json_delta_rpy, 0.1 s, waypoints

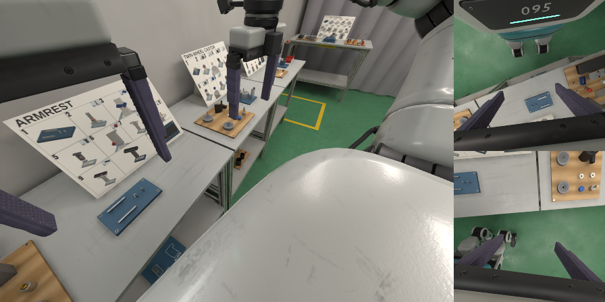R 344 -374 271, 0 0 -100, 0 -100 0, 128. L 304 -33 314, 0 0 -100, 0 100 0, 128. Base. Head -46 46. Camera 126 -57 477, 49 -50 -72, -72 -70 0

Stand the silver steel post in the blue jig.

{"right": {"position": {"x": -0.1, "y": -0.3, "z": 0.0}, "rotation": {"roll": 0.1, "pitch": -0.1, "yaw": 0.0}}, "left": {"position": {"x": -0.5, "y": -0.5, "z": 0.2}, "rotation": {"roll": 0.1, "pitch": 0.0, "yaw": 0.0}}, "base": {"forward": 0.0, "left": 0.0, "turn_left": 1.0}}
